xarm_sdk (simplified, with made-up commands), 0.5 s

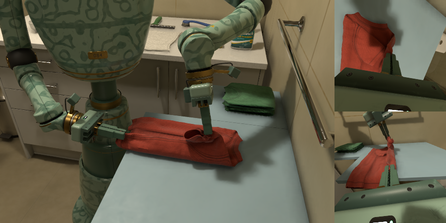R 376 45 46, 40 91 -13, 91 -37 17, 3. L 460 264 94, 40 10 -91, 86 -37 34, 3. Base. Camera 1010 45 539, -81 17 -56, 20 98 0
right.set_servo_cartesian([376.4, 44.8, 45.8, 125.9, -77.6, 121.2])
right.set_gripper_position(23)
left.set_servo_cartesian([460.1, 264.4, 93.9, 159.4, -13.4, 71.7])
left.set_gripper_position(20)
base.move(0.0, 0.0, 0.0)

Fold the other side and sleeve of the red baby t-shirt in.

right.set_servo_cartesian([360.8, 51.8, 43.0, 105.2, -58.4, 143.2])
right.set_gripper_position(0)
left.set_servo_cartesian([431.5, 276.7, 87.2, 155.8, -13.0, 72.5])
left.set_gripper_position(41)
base.move(-0.2, 0.0, 0.0)
